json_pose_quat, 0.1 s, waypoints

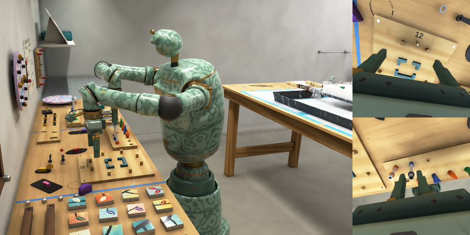R 426 25 109, 1 1 -100, -8 -100 -1, 26. L 567 282 89, 0 0 -100, 0 -100 0, 110. Base. Camera 753 1453 557, -39 -88 -28, -92 40 3
{"right": {"position": [0.426, 0.025, 0.109], "rotation": [0.006, -0.999, 0.039, -0.002], "gripper": 0.026}, "left": {"position": [0.567, 0.282, 0.089], "rotation": [0.002, -1.000, 0.000, -0.002], "gripper": 0.110}, "base": [0.000, 0.000, 0.000]}

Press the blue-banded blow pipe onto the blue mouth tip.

{"right": {"position": [0.426, 0.026, 0.110], "rotation": [0.007, -0.999, 0.040, -0.004]}, "left": {"position": [0.567, 0.281, 0.089], "rotation": [0.000, -1.000, 0.000, 0.000]}}
